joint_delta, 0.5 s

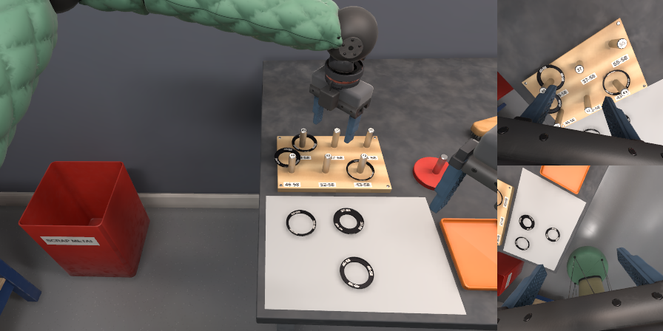R joints 109 36 -85 113 -70 98 -100, 640 -49 1109, 0 0 -100, 0 -100 0, 110. L joints 116 48 -120 100 105 -77 52, 800 296 923, 0 0 -100, 10 -99 0, 72. Torso joints 537. Camera 341 -50 1441, 37 54 -75, 80 -60 -4

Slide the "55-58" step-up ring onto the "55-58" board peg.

R501500500501500500502500 L464425503476498537571500
